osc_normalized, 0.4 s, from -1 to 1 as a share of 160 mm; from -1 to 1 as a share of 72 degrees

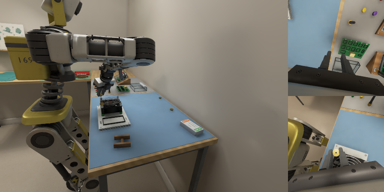R 196 79 111, -26 44 -86, 86 52 0, 19. L 372 350 152, 14 0 -99, -2 100 0, 31. Base. Camera 190 -723 399, 32 88 -36, 94 -33 5

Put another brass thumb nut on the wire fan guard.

[0.000, -0.003, -0.060, 0.000, 0.000, 0.000, 1.00, 0.000, 0.000, 0.000, 0.000, 0.000, 0.000, 0.43, 0.000, 0.000, 0.000]
